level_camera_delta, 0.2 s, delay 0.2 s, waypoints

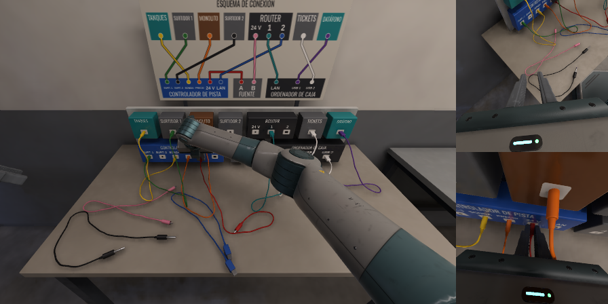R -120 519 671, 0 83 55, 100 -1 0, 11. L -554 344 365, 33 82 47, 82 0 -57, 29. Base. Head 0 36. Camera 590, 0 59 81, 100 0 0

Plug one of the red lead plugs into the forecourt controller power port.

R500501501500500500521 L501501501500501500500 B500500500
